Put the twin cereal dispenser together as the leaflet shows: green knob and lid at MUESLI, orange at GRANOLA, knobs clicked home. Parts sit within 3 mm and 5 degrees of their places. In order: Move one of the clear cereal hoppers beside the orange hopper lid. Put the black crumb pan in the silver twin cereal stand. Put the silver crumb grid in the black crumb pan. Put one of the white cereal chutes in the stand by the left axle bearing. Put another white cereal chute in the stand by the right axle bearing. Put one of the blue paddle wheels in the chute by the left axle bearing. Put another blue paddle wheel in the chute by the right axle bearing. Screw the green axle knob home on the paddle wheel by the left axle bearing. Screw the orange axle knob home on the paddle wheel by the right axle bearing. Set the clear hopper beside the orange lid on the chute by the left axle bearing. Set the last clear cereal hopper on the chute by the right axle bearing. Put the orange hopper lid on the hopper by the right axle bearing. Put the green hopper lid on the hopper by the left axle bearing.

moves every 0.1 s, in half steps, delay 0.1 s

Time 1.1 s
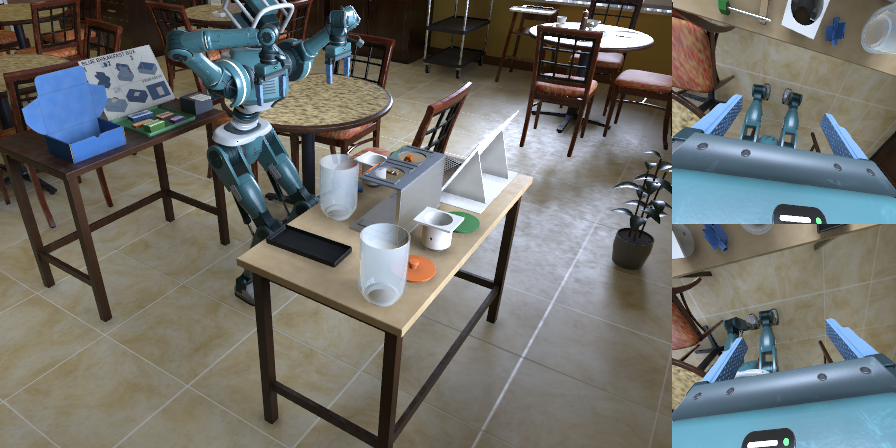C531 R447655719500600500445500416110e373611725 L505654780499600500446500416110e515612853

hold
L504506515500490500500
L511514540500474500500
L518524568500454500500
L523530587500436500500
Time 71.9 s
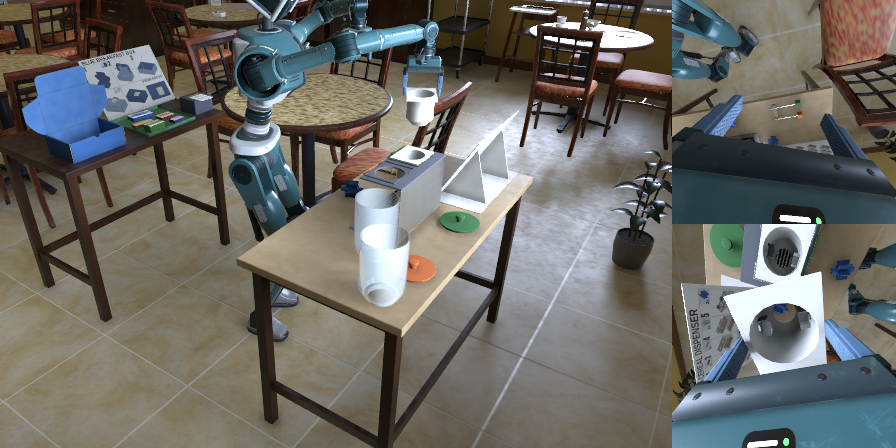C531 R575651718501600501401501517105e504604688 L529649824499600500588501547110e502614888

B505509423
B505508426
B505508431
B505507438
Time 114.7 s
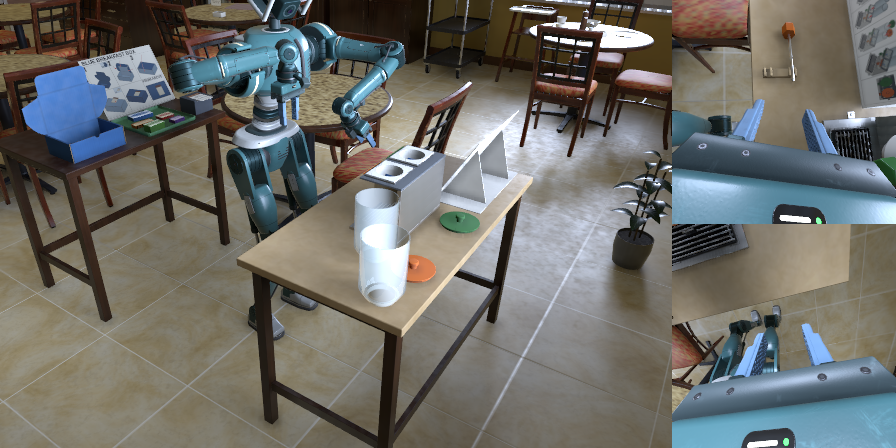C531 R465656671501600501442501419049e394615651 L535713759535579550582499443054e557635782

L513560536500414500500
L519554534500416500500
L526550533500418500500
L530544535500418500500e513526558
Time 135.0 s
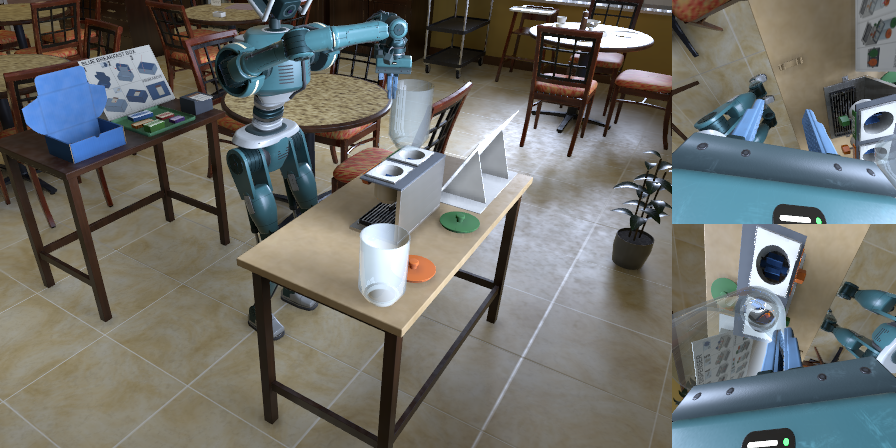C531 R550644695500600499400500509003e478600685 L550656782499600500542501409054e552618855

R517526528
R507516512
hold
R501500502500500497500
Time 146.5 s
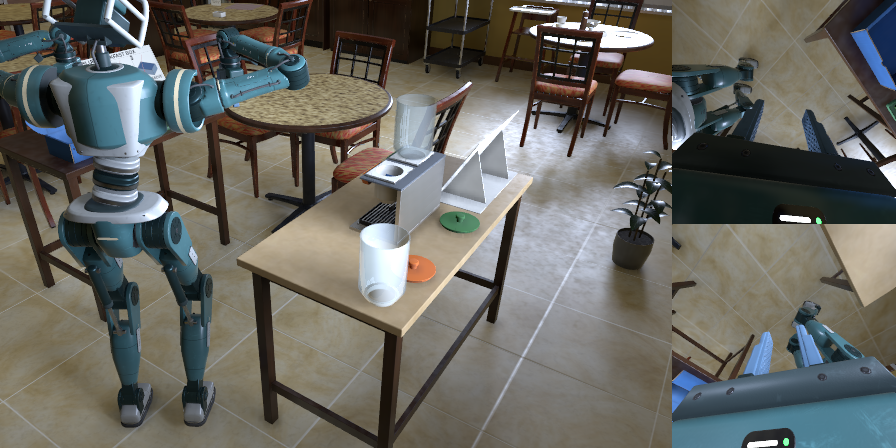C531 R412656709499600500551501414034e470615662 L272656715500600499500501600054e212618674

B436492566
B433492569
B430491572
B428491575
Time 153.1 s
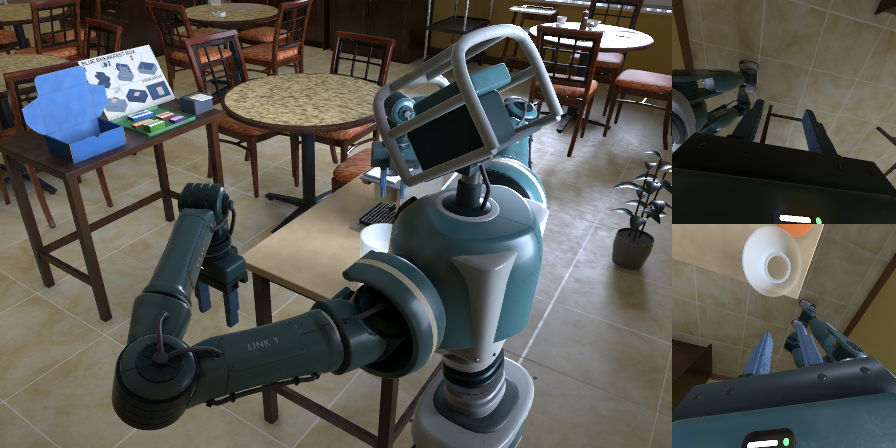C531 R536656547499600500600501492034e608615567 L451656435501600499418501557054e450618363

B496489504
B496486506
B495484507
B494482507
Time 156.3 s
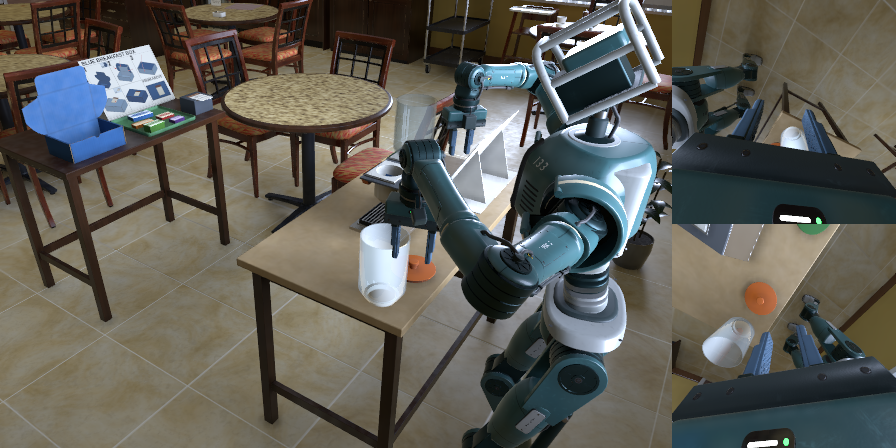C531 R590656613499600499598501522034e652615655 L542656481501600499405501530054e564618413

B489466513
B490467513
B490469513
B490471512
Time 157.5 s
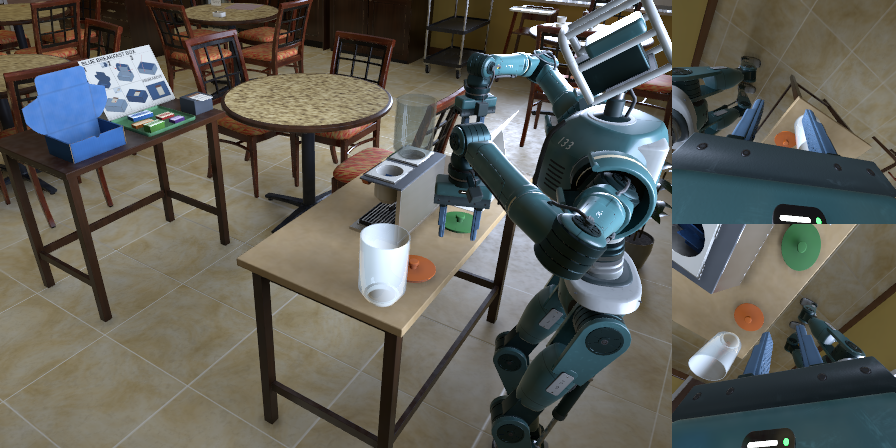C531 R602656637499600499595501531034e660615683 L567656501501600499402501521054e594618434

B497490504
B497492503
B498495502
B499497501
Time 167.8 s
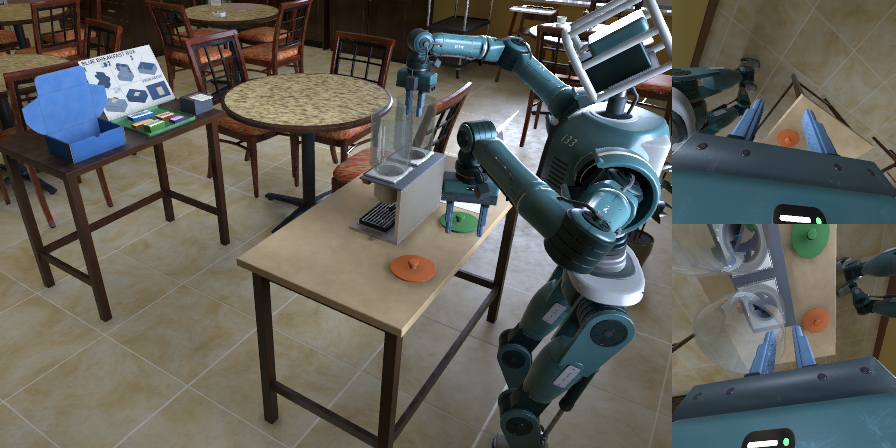C531 R562644659499600499582500443024e634603674 L570656503501600499402501520054e597618436

hold
hold
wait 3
R506486485500500500532
R512472467
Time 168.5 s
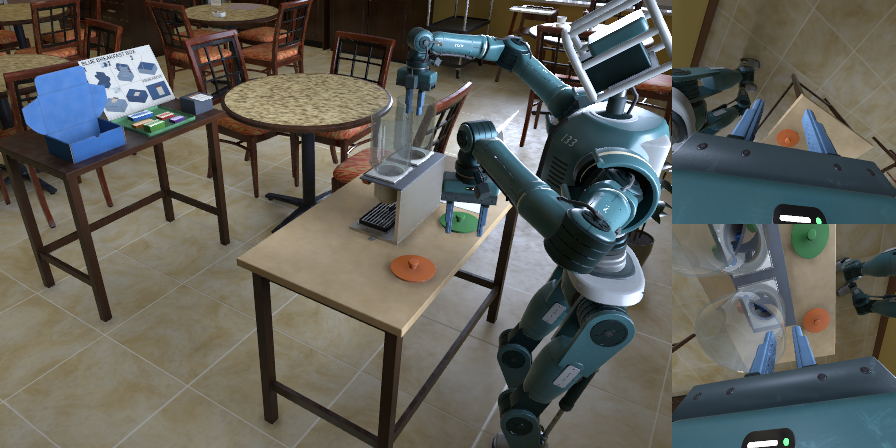C531 R562644659499600499582500443024e634603674 L570656503501600499402501520054e597618436

R518476445501496502500
R518496429500492500500
R514526425500490500500e495494494
R508554427500488500500
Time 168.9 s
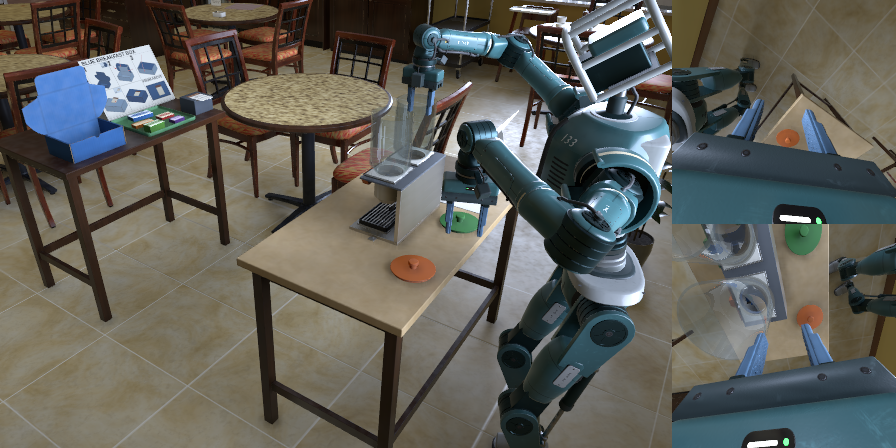C531 R565641647499600500584501446056e634600673 L570656503501600499402501520054e597618436

R502580432500486500500
R499598437499484498500
R495608443499482498500
R492608445500480500500e460532488
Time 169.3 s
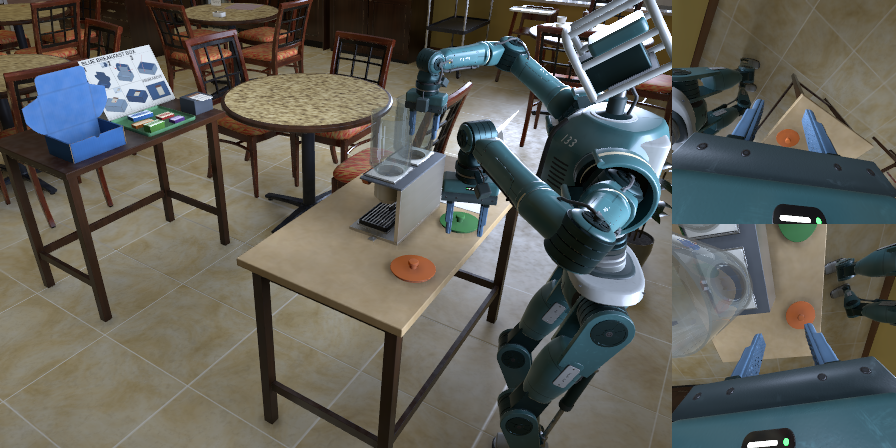C531 R566659633499600500590501456056e628606672 L570656503501600499402501520054e597618437

R493608447500480500500e459530484
R495610448500480500500e457534481
R493610449500480500500e454542478
R493612449500482500500e450546473
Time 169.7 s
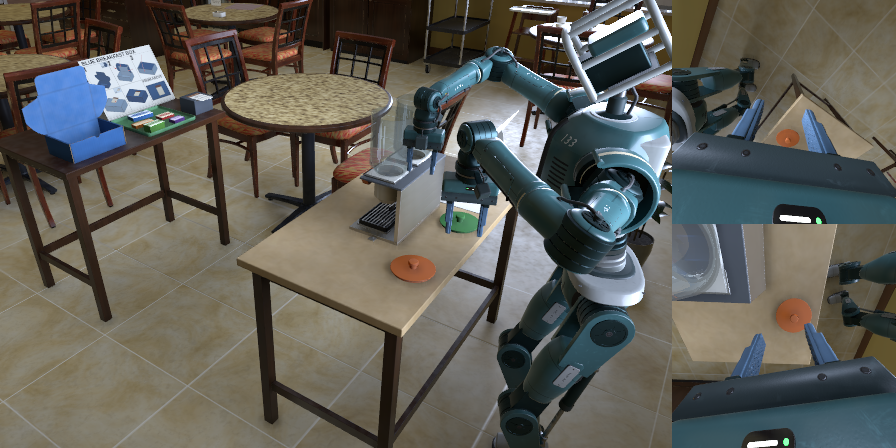C531 R564682622500600501595500469056e619613668 L570656503501600499402501520054e597618437

R494612451498482501500e454550470
R494612454498482501500e457550468
R494612457500484500500
R492612458500486500500
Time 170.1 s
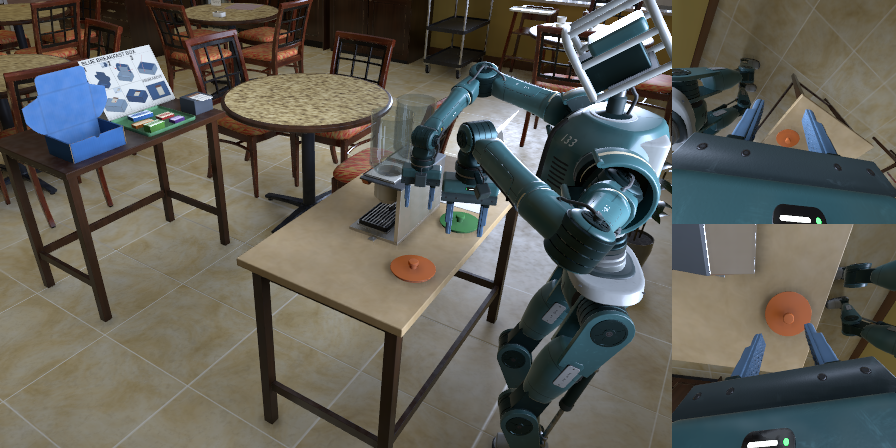C531 R563706612500600501598500482056e609624660 L570656503501600499402501520054e597618436

R494610464500486500500
R495600471500488503500
R497580480
R498556488
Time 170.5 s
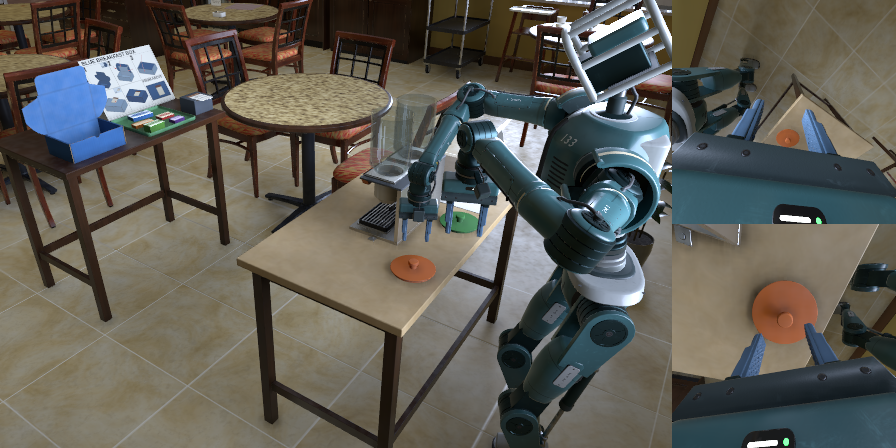C531 R562729604500600501600500491056e603637653 L570656503501600499402501520054e597618436

R499532496500500500500
R500514500
hold
R498500501
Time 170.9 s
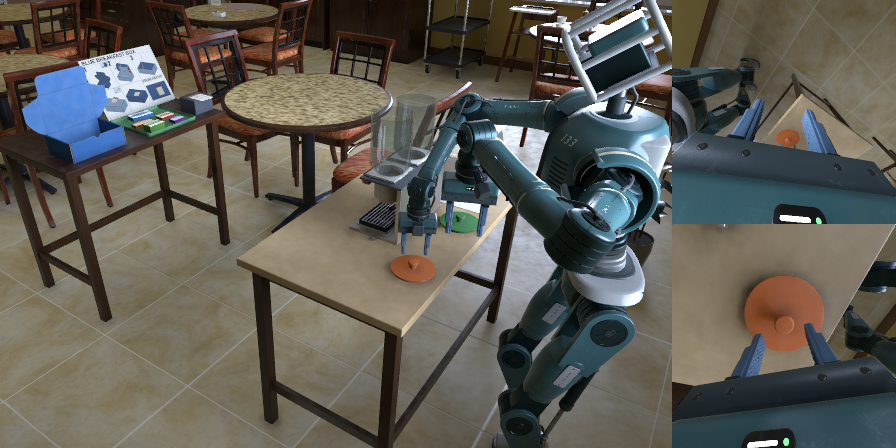C531 R562735603500600501600500491056e602640651 L570656503501600499402501520054e597618436

hold
hold
hold
R502516499
R503534500498500501500
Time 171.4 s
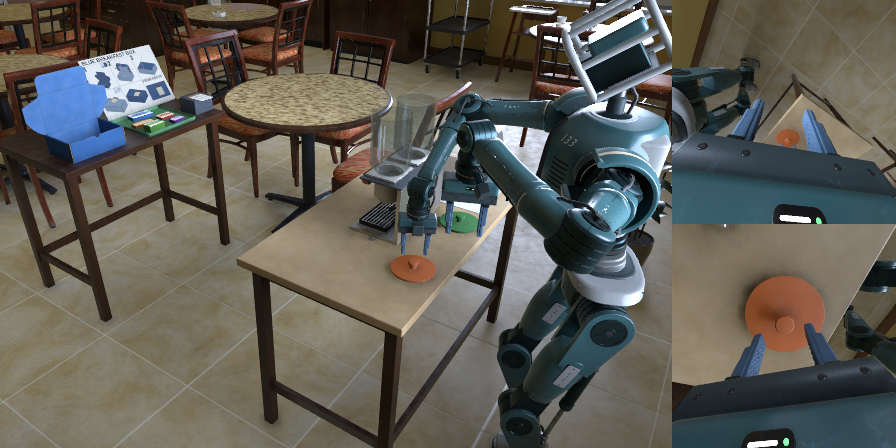C531 R561736603500600501600500491056e602640651 L570656503501600499402501520054e597618436

R503544500
R500542500
R500538500
R500530500
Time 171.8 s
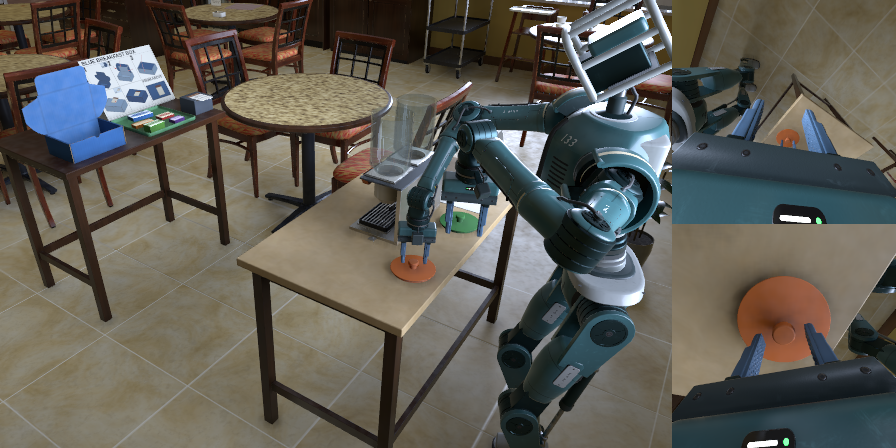C531 R562744603499600500600501491056e602646649 L570656503501600499402501520054e597618436

R500518500
hold
hold
hold
R500498500500500500460
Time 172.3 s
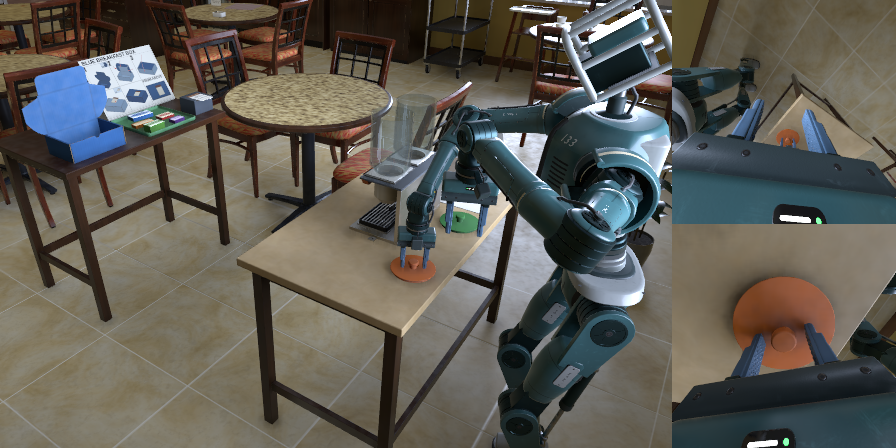C531 R562747603499600500600501491056e602648648 L570656503501600499402501520054e597618436

R500500500500500500460
R500500500500500500460
R500500500500500500460
R500500500500500500465
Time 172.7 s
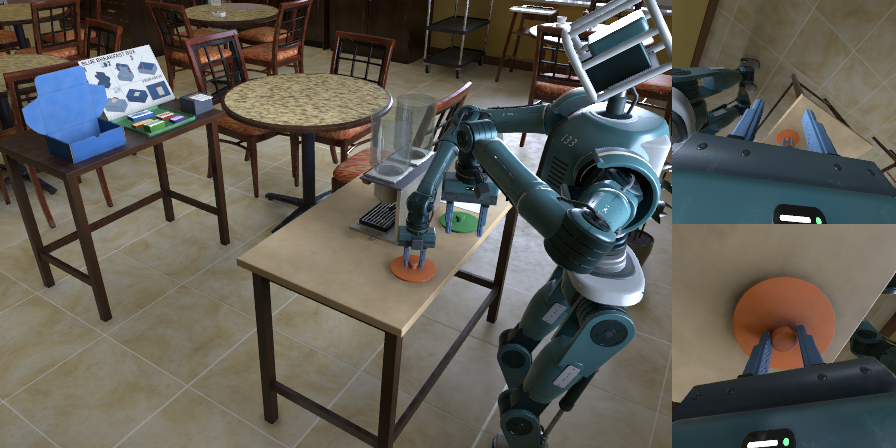C531 R562747604499600500600501491031e602648648 L570656503501600499402501520054e597618436

hold
R500486500
R500462500
R501432504500504500500e502452519
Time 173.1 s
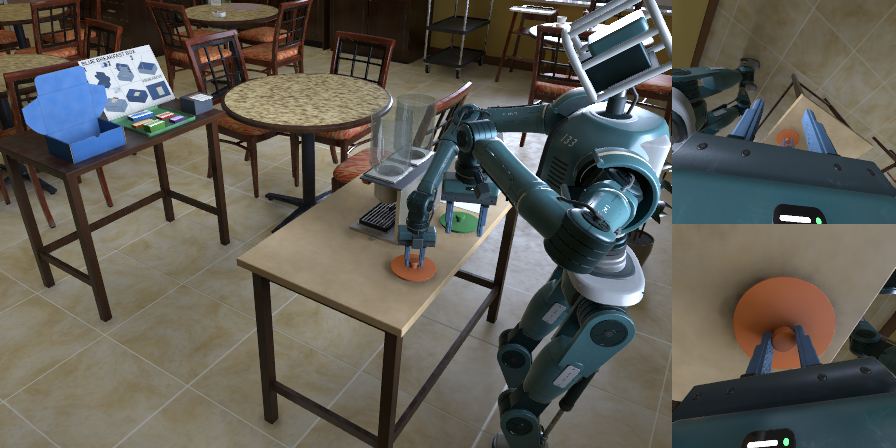C531 R562743603499600500600501491030e602646650 L570656503501600499402501520054e597618436

R503404510500510500500e508432529
R505388516500516500500
R506380521500520500500
R509378524500524497500
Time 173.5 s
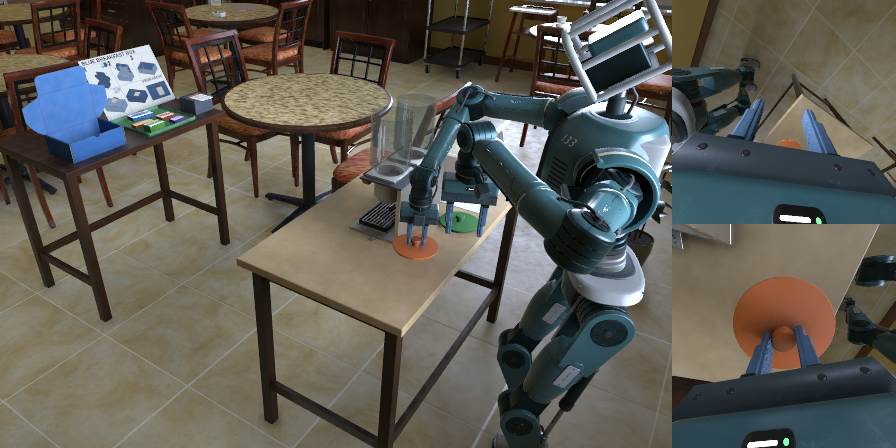C531 R563721606498600500598502481030e606631657 L570656503501600500402501520054e597618436

R508378527500526497500
R507378528499526498500
R507380528500528500500e540432527
R506378531502530499500
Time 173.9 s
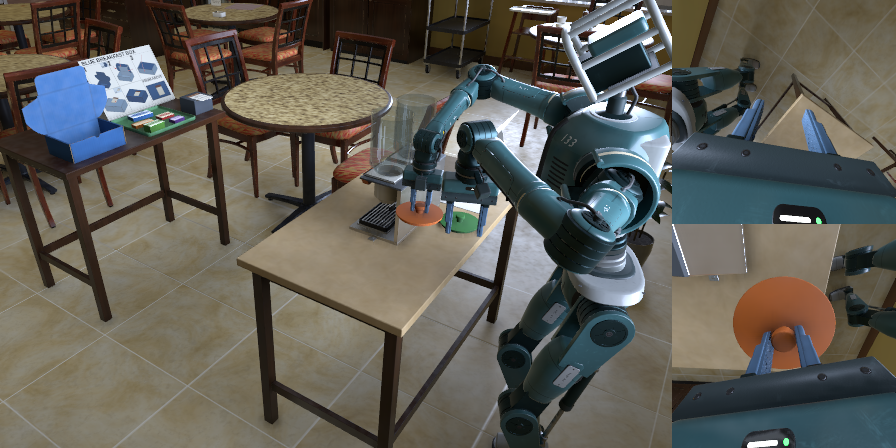C531 R564695612499600500593501462030e613617664 L570656504501600499402501520054e597618436

R505378529502530499500
R504380530499530498500
R502380534499532498500
R500380538500532500500
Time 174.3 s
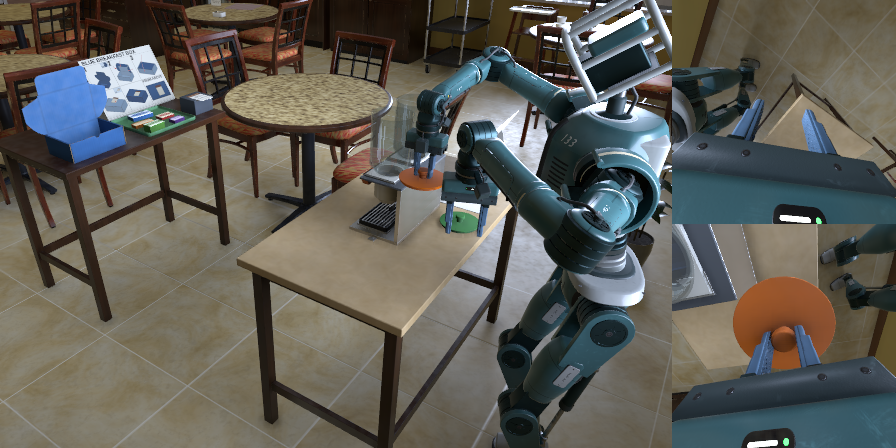C531 R565670619500600499582500442030e622607668 L570656503501600499402501520054e597618436

R498382540500530500500e532452502
R493386546500530500500
R488390556500532500500
R479406570502530499500
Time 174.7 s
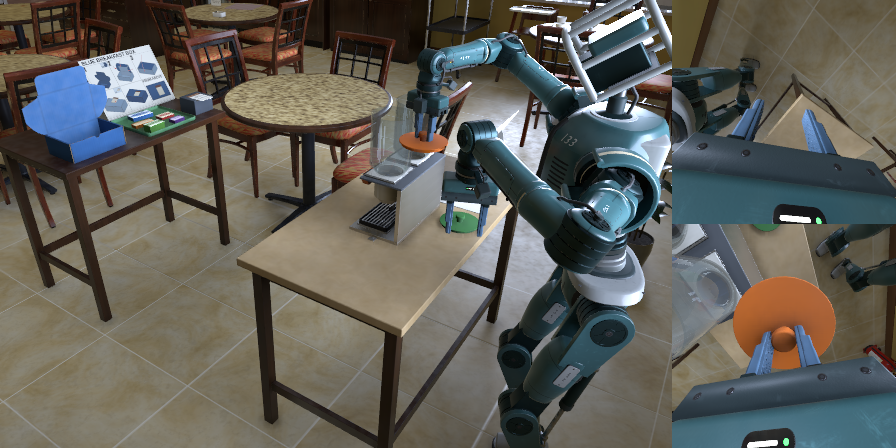C531 R564645628499600499567500425030e628598668 L570656503501600499402501520054e597618436

R471426582502528499500
R463448595500526500500
R460468608501524502500
R463486614501522502500
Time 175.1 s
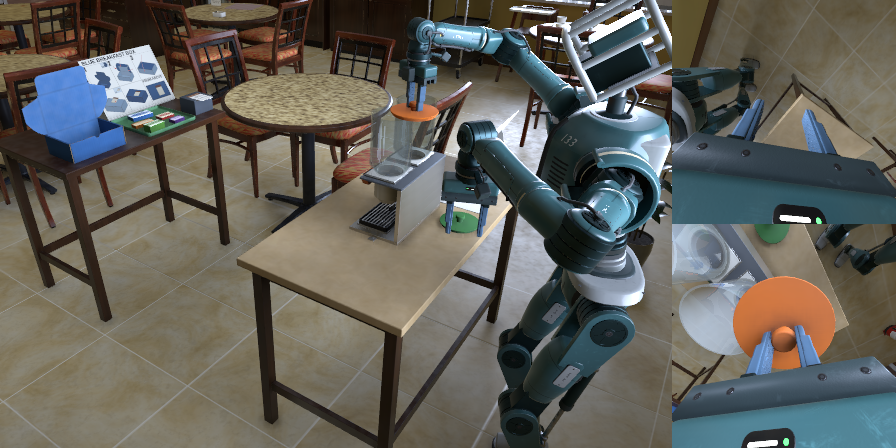C531 R557633648499600499551499414030e628596667 L570656503501600499402501520054e597618436

R466502611503520500500
R474514592502514499500e483508491
R482524561
R489522534
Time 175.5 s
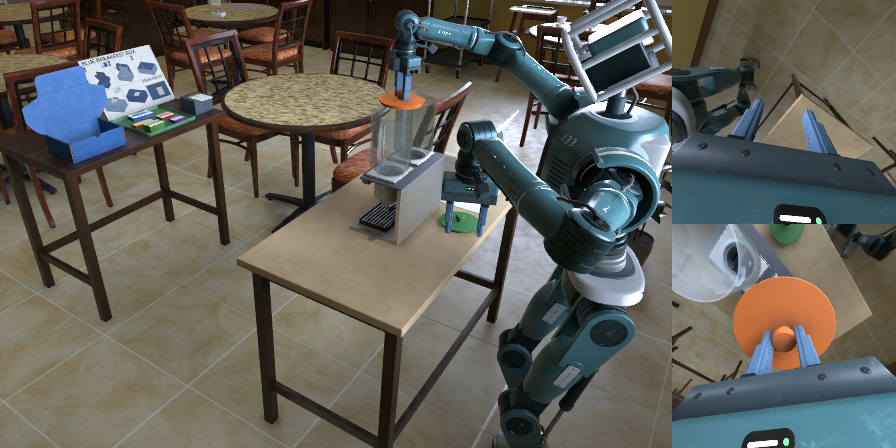C531 R552635667500600499542499409030e624599666 L570656504501600499402501520054e597618436

R495516517
R498506507
hold
hold
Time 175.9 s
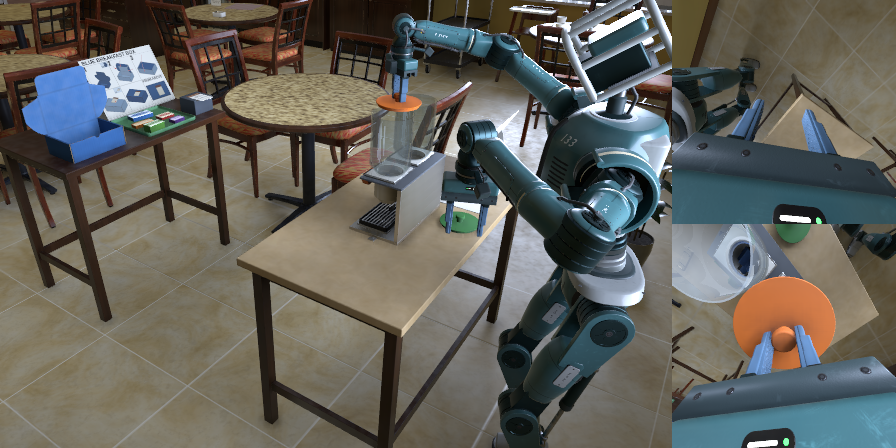C531 R551637669500600499542500409030e624600666 L570656503501600499402501520054e597618436

hold
R485508494501500502500
R474516490
R478522492
R492520496
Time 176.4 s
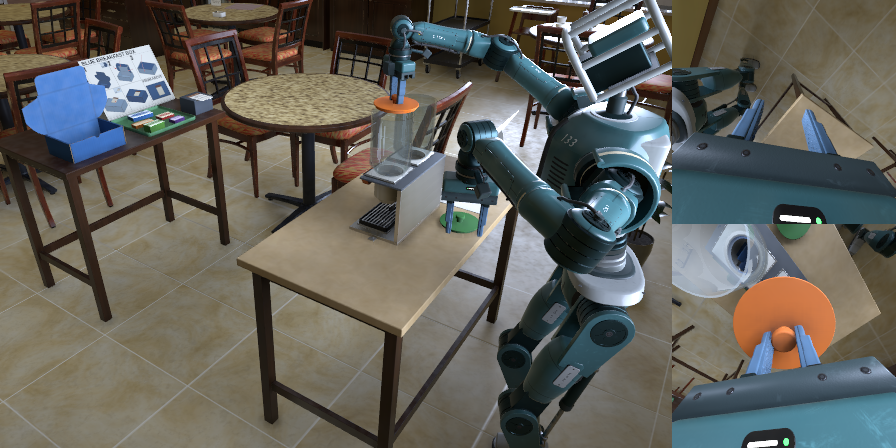C531 R548639668499600500542500409030e621601664 L570656503501600499402501520054e597618437

R501522502
R501524502
R500522500
R500516500
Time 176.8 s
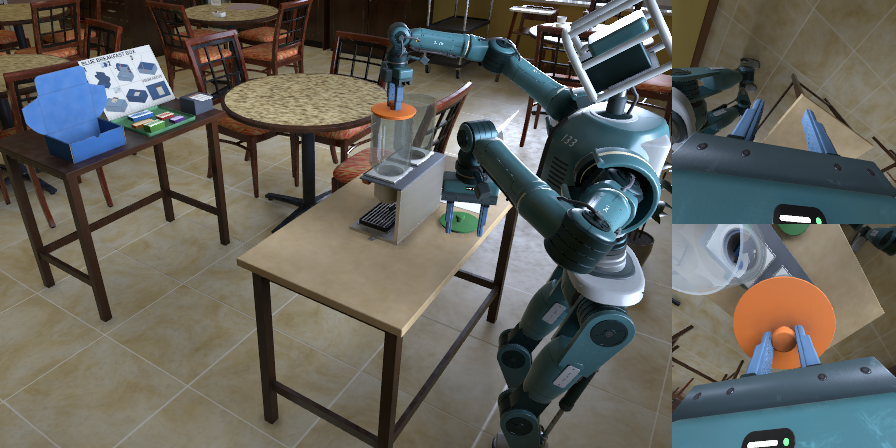C531 R547644668499600500542500409030e621603666 L570656504501600499402501520054e597618437

R500510500
hold
hold
hold
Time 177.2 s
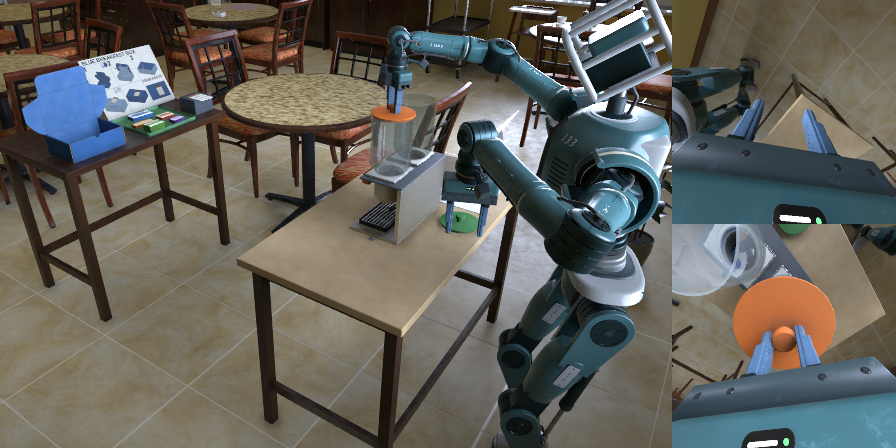C531 R547645668499600500542500409030e621603666 L570656503501600499402501520054e597618436

R500500500
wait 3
R500500500500500500526
hold
hold
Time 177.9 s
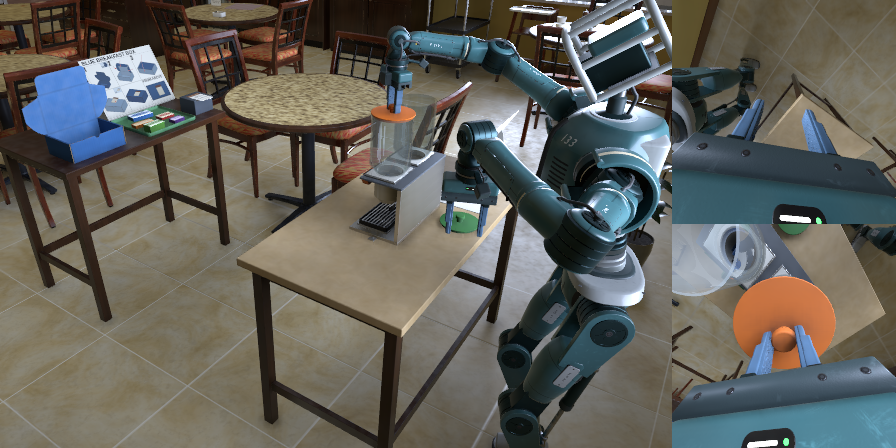C531 R547645668499600500542500409039e621603666 L570656503501600499402501520054e597618436

hold
hold
hold
R500492500
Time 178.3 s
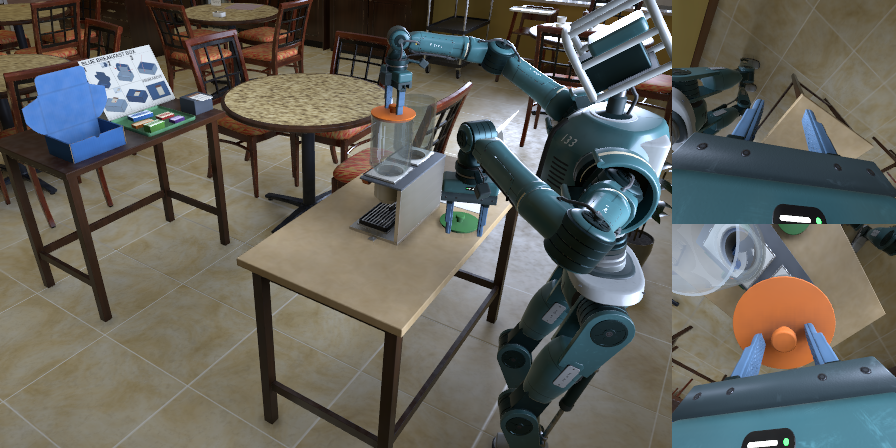C531 R547645668499600500542500409056e621603666 L570656503501600499402501520054e597618436

R500474500
R503458500
R510454497
R525460493
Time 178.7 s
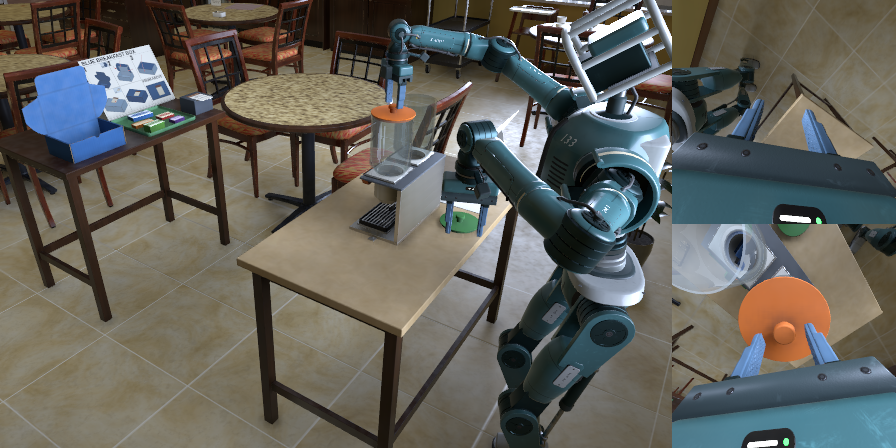C531 R548638668499600500542500409056e621600665 L570656503501600499402501520054e597618436

R553474489
R579490483
R601512479
R607536477
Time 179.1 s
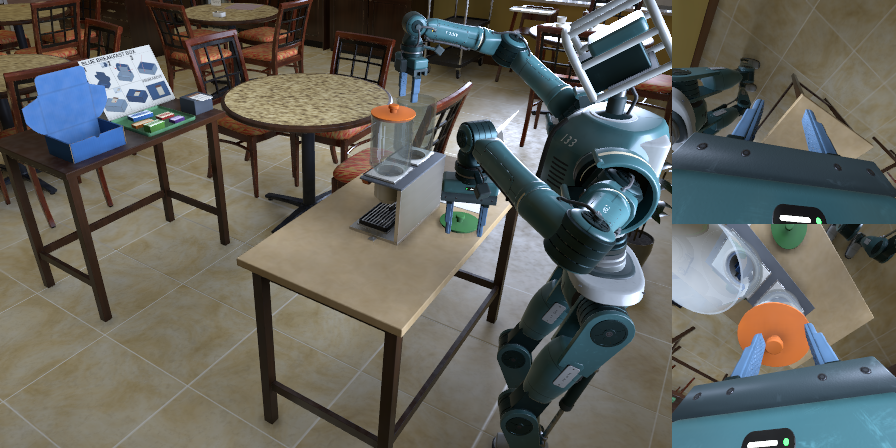C531 R563636664498600500542501409056e635600674 L570656503501600500402501520054e597618436

R601562479e591532550
R590580482
R580594485
R569602491
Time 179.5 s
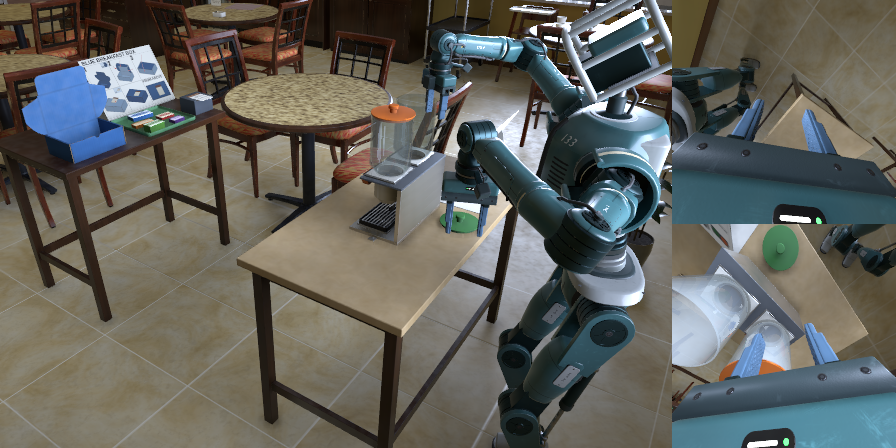C531 R582651660498600501542501409056e653608683 L570656503501600500402501520054e597618436

R560608498
R554610503
R550610509
R547612514
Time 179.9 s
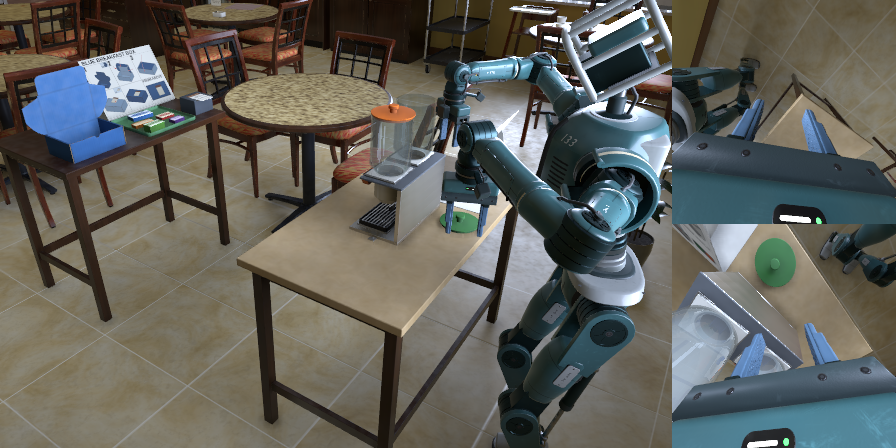C531 R594674661499600500542501409056e664620687 L570656503501600500402501520054e597618436

R543612519502500499500
R540612522
R539614523500500500500
R537612524
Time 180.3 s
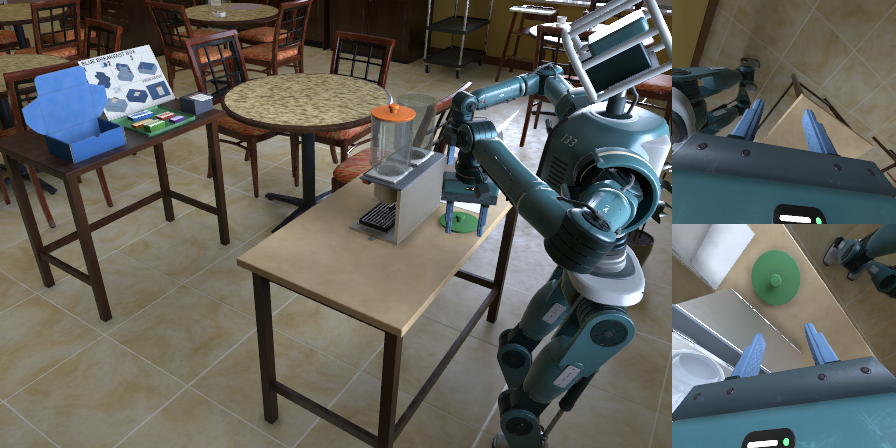C531 R603699666500600501542501409056e672629688 L570656503501600500402501520054e597618436

R535612525
R534610527
R530608525
R525596521
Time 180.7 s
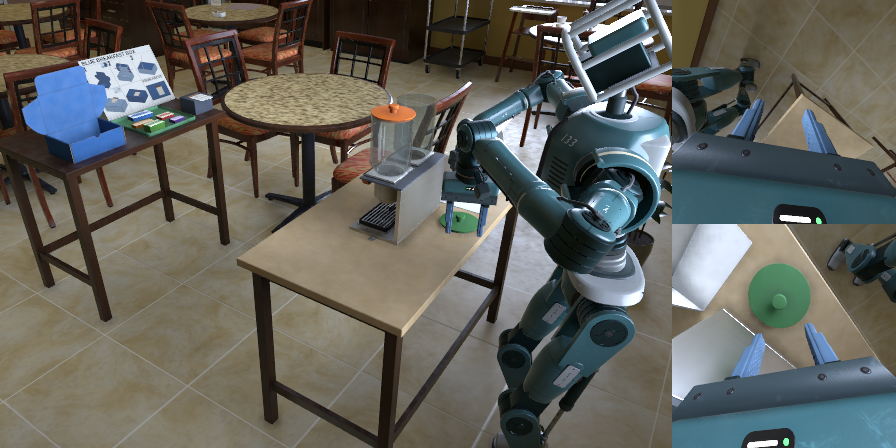C531 R610722671500600501542501409056e674632688 L570656503501600500402501520054e597618436

R517576515e486518498
R509550508e490518497
R504526502
R501510502
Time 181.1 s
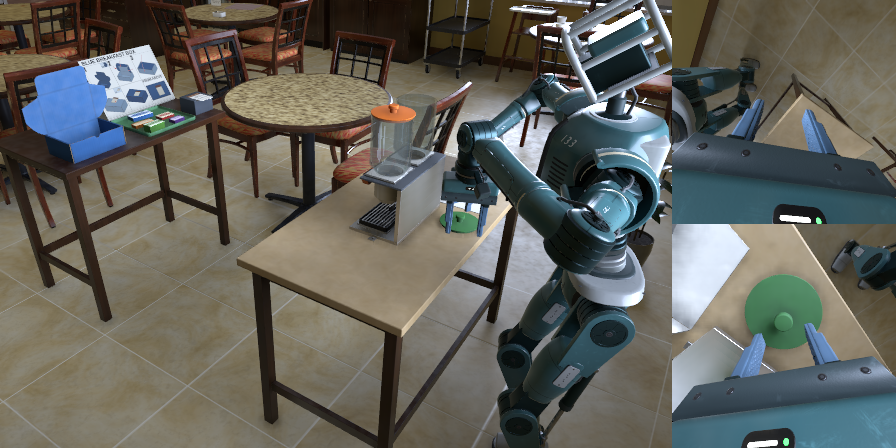C531 R612734673500600501542501409056e671635688 L570656504501600499402501520054e597618437

hold
hold
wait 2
R500516500499500498500
R500532500
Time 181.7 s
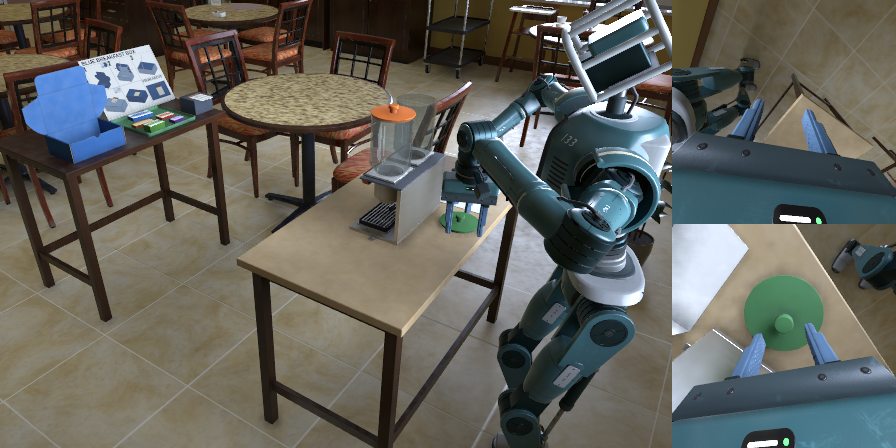C531 R612735674499600501542501409056e670636688 L570656503501600499402501520054e597618436

R501542502
R501542502
R500538500
R498532501
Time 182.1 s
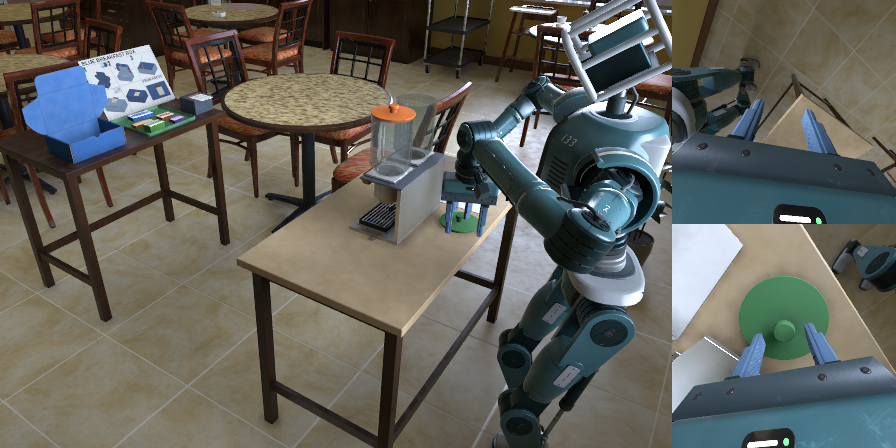C531 R612743674500600501542500409056e665638688 L570656503501600499402501520054e597618436

R500518500
R500506500
hold
hold
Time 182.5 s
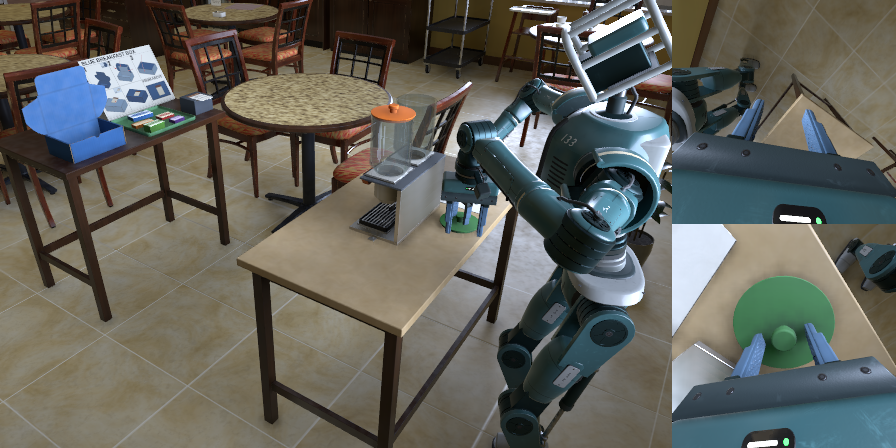C531 R612746674500600501542501409056e663639688 L570656503501600499402501520054e597618436

hold
hold
hold
R500498500
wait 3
R500500500500500500460
R500500500500500500460
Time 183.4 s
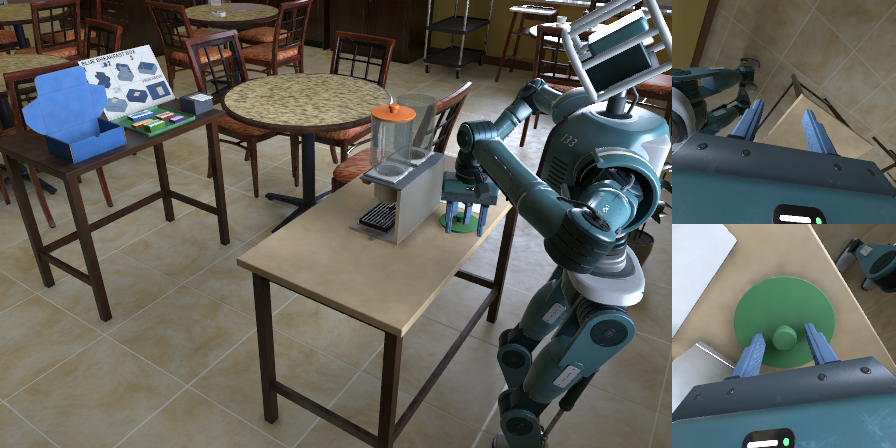C531 R612746674500600501542501409056e664639688 L570656503501600499402501520054e597618436

R500500500500500500460
R500500500500500500460
R500500500500500500464
hold
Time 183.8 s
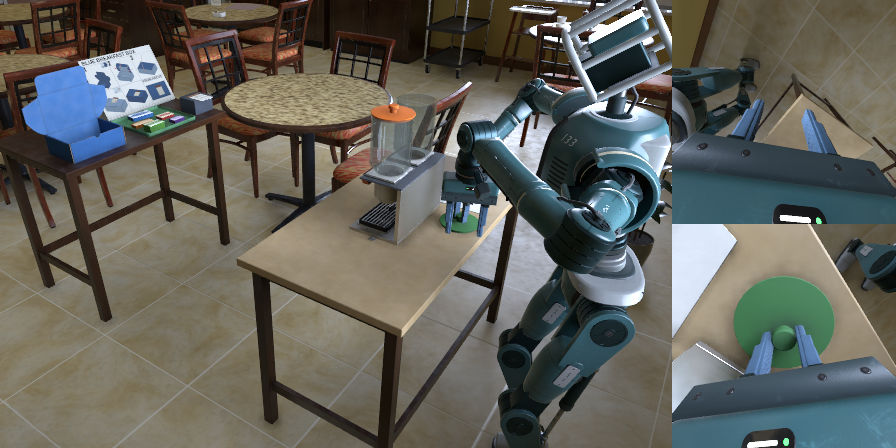C531 R612746674500600501542501409031e664639688 L570656503501600499402501520054e597618436

R500488500
R500464500
R495436497
R490414490
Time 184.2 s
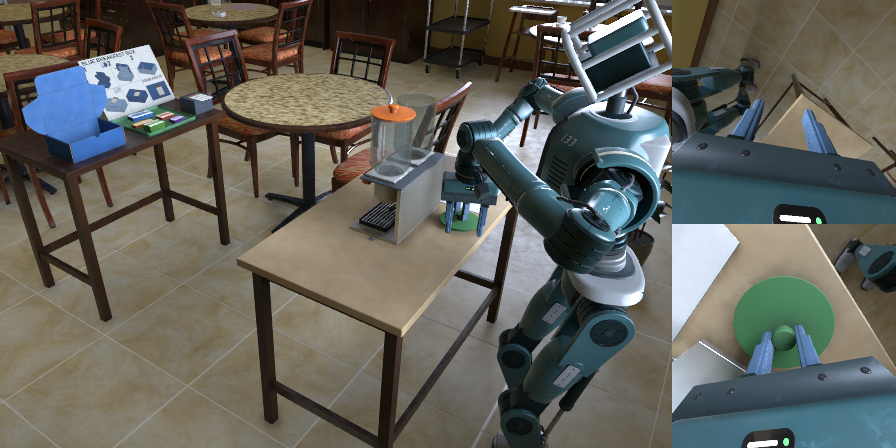C531 R612741674500600501542501409030e668637688 L570656504501600499402501520054e597618436

R482398484
R479388481499502498500
R477382480499508498500
R475380479500516500500
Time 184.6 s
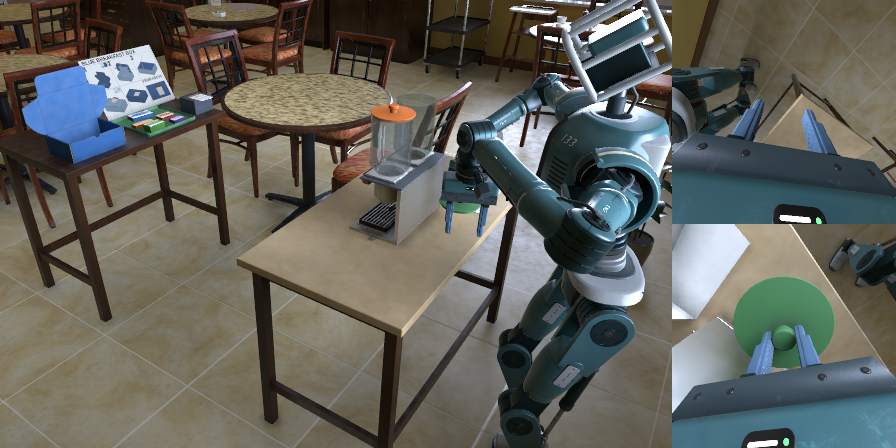C531 R608719670500600500541500409030e675633688 L570656503501600499402501520054e597618436

R475380479500520500500
R474380480499524498500
R475380481499526498500
R474378483499528498500
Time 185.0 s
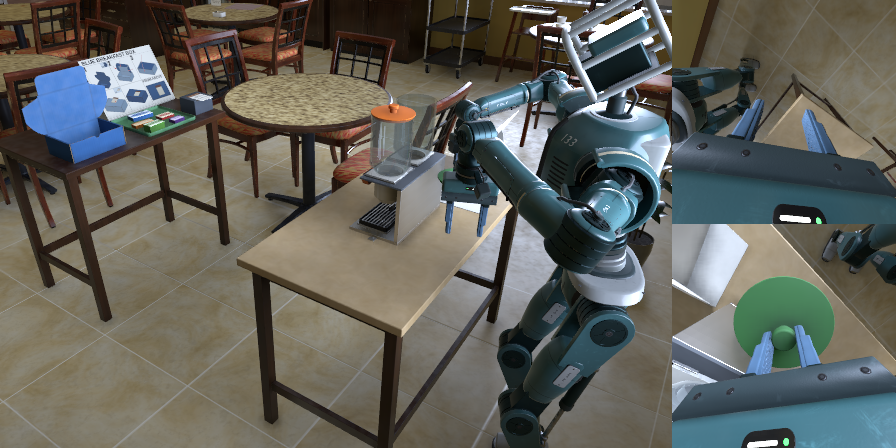C531 R603694666500600500526500403030e674631688 L570656503501600499402501520054e597618436

R473380486500528500500
R473378488500528500500e460466498
R473380496499526498500e460462498
R474378503500526500500e458460495
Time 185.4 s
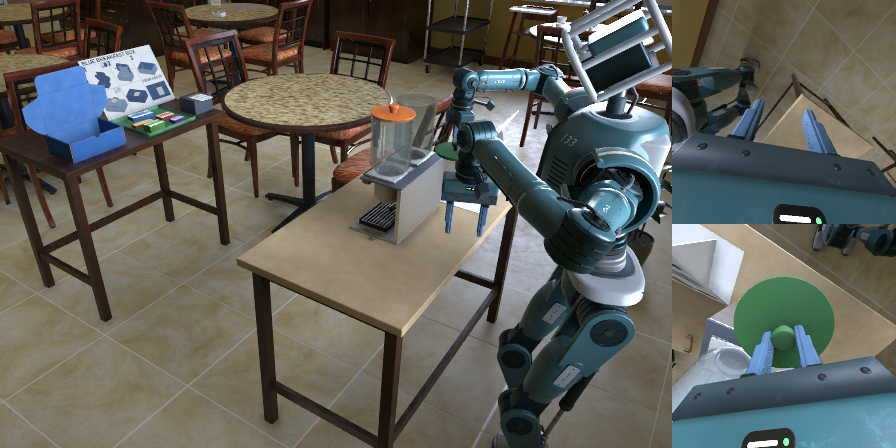C531 R598668663500600499506499400030e666624688 L570656504501600499402501520054e597618437

R476382514500522500500e458458492
R474384528500516500500
R474398548500510500500
R472420568
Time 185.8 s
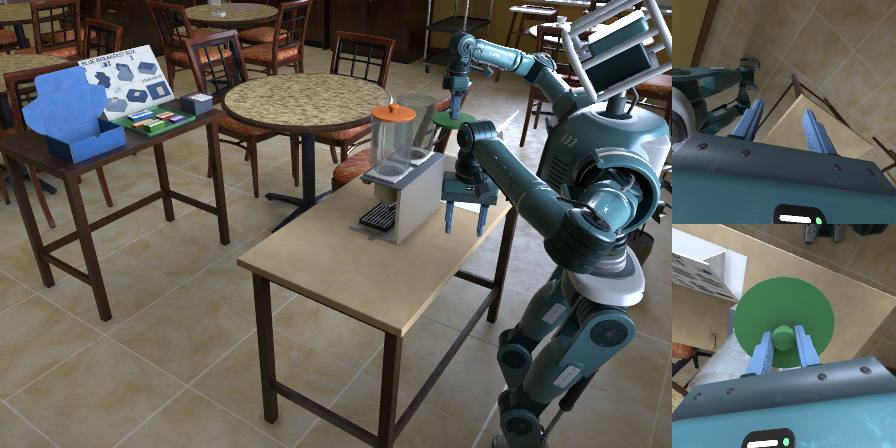C531 R593643667500600499492499400030e658616686 L570656503501600499402501520054e597618437

R464444587e472462487
R453466601e468452482
R444486603e459450477
R437502598e440464473
